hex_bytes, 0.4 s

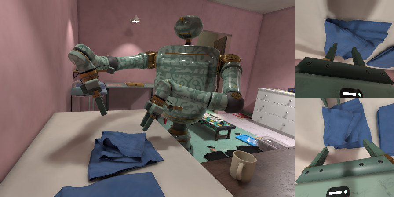R -171 189 595, 34 94 8, 33 -4 -94, 110. L 3 291 675, -42 90 -11, 23 -1 -97, 46. Base. Camera 1227, 2 22 97, 100 -7 0

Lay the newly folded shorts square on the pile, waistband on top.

7547817B57FD8F48080006DAB057F990485F8DC7DB800800800
